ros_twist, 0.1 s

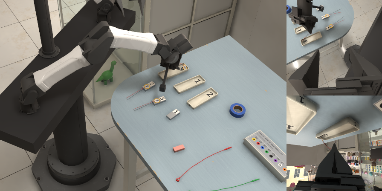R 452 162 55, -6 74 -67, -100 -5 4, 0. L 243 215 230, 41 -56 -72, -82 -57 -2, 75. Camera 797 -1062 1225, -24 64 -73, 92 40 4

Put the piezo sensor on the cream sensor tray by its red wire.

right_twist: {linear: {x: 0.000, y: -0.008, z: -0.007}, angular: {x: -0.06, y: 0.00, z: -0.04}}
right_gripper: {position: 0.000}
left_twist: {linear: {x: 0.000, y: 0.000, z: 0.000}, angular: {x: 0.00, y: 0.00, z: 0.00}}
left_gripper: {position: 0.075}
